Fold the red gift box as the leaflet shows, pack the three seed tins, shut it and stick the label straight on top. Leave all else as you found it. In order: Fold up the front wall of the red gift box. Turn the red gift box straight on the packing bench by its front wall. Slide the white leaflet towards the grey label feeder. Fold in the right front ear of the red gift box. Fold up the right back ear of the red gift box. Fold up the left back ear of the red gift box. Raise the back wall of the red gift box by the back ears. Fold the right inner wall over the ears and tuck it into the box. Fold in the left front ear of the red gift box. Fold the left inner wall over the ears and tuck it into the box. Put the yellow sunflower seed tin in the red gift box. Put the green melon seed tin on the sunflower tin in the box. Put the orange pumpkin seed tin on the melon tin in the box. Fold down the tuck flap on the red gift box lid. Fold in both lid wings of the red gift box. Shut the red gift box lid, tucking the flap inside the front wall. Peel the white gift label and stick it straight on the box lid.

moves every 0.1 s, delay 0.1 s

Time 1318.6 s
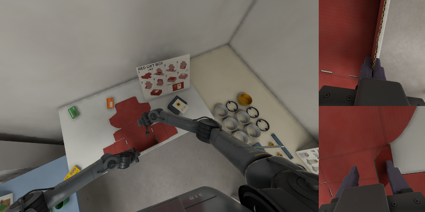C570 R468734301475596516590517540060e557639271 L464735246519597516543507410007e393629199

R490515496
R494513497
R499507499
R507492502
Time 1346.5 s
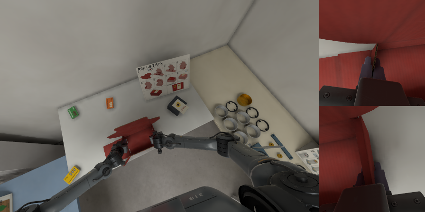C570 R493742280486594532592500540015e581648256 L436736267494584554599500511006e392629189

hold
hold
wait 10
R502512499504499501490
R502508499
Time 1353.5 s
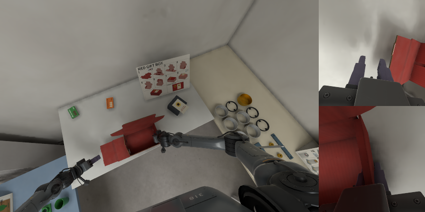C570 R495741280469591528590518540013e590646257 L396732238532582547579450534029e377605169

R499500500502500496500 L526510511501500499500e506513507
R499501500504500492500 L528500511501500498529
R495501498504500492500 L532491513502500496500
R493502497504499494500 L534486514502499495518
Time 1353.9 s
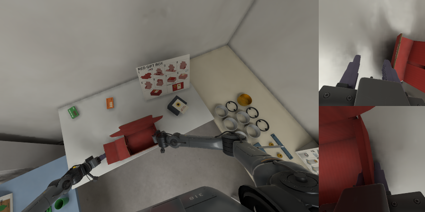C570 R496741280480593531592506540013e587646257 L406735243534581548578447533055e380611172

R496502498503499497500 L533482513502499496500
R496502498502500499500 L533480514503499496500
L534482514503499496500
L534485514503499497500
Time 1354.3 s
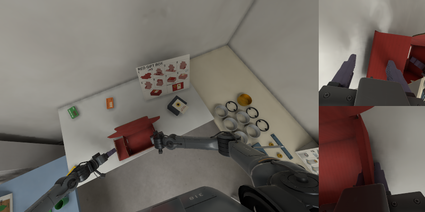C570 R494741280486593533591500540013e582647257 L421727249539577552574441532066e380611171

L534490514503499498500
L532496513
L529500511e506512509
L526501510
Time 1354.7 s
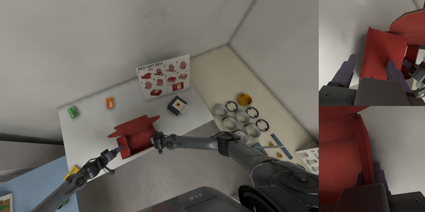C570 R494741280486593533592500540013e582647257 L435723255540574555572438531066e382615172

L522502509499500501500
L520502507
L519502507
L517503506499500502500
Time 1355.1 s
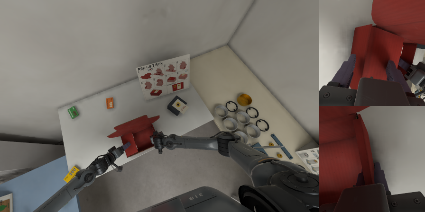C570 R494741280486593533591500540013e582647257 L445724259539574554573439531066e385620175

L510505504497500509500
L507506502494501514500
L506507501493500516500
L505508501493500516497
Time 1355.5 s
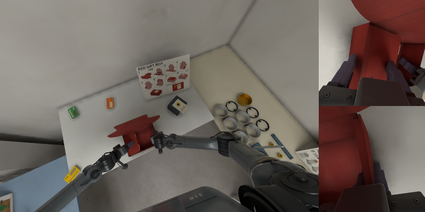C570 R495742280486594533592499540013e582647257 L448726261527583549581453535066e388624178

L504509500493500516500
L503509500493501516495
L502510500493501516500
L502511500494500515489e515514517
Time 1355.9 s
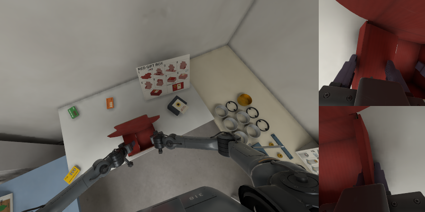C570 R494742280486594532592499540013e582647257 L448729261504592539590480538062e392629183

L500511499495500512500e513511515
R498501499503499502500 L502512499497500508490
L500512499498500504490
L501512498499500501490
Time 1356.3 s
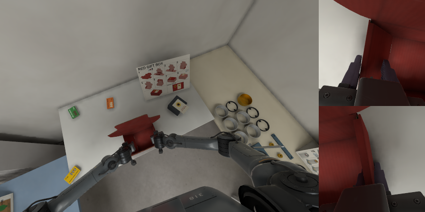C570 R495742280487594532592499540013e582647256 L447733260487594532592499539044e397634189

L498512497
L498513495500500499494
L494513493
L492510492500500500494
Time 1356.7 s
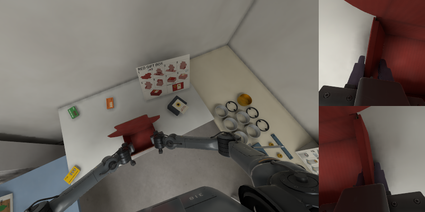C570 R495742280486594532591500540013e582647257 L445736259487594531592500540030e398634189

L492504494
L493501495
L495501496499500502490
L496501498499501502490
